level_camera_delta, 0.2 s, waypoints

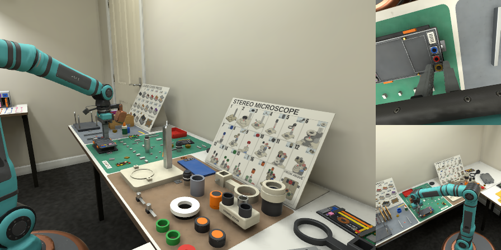R -429 355 1194, -1 100 -1, -56 0 83, 19. Base. Camera 1182, 0 24 97, 100 0 0

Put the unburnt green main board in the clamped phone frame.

R510483496500509500500 B500500500
